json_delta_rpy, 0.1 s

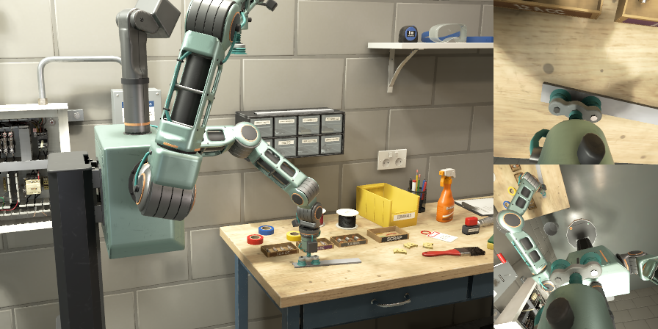R 316 28 1606, 0 0 -100, 0 -100 0, 40. L 627 226 904, 1 0 -100, 99 -15 1, 40. Camera -116 -1303 1641, 32 92 -23, 95 -32 0

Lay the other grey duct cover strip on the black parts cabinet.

{"left": {"grip": 0.00}}
